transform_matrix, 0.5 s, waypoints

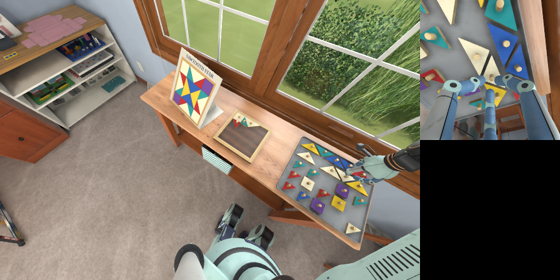R 527 -174 67, -1 0 -100, 59 -81 -1, 21, tips 0 -18 146, 16 9 146, -16 10 147. Base. Camera 32 247 689, 35 27 -90, 60 -80 0
matrix: 0.805 0.593 -0.010 0.527 0.593 -0.805 0.001 -0.174 -0.007 -0.006 -1.000 0.067; gripper: 0.021; thumb: 0.000 -0.018 0.146; index: 0.016 0.009 0.146; middle: -0.016 0.010 0.147
base: 0.000 0.000 0.000

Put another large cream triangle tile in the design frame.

matrix: 0.808 0.590 -0.008 0.528 0.590 -0.808 -0.008 -0.183 -0.011 0.002 -1.000 0.052; middle: -0.017 0.009 0.147
